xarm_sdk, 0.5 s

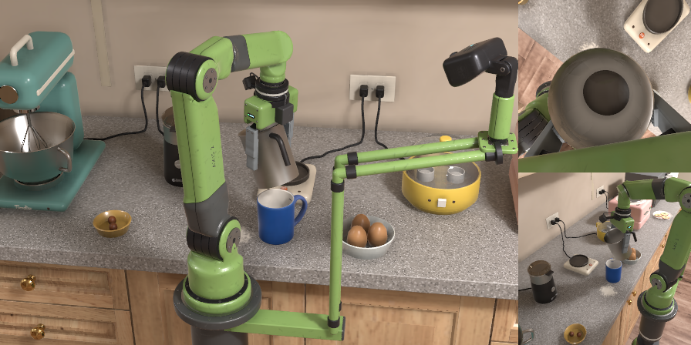R 225 -71 214, 4 6 -100, 82 -57 0, 88. Camera -1269 -299 1076, 85 14 -51, 15 -99 -2
arm.set_servo_cartesian([225.1, -70.8, 213.6, -179.9, -4.0, 55.6])
arm.set_gripper_position(722)

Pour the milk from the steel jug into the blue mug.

arm.set_servo_cartesian([190.1, -142.4, 192.5, -180.2, 17.6, 51.3])
arm.set_gripper_position(644)
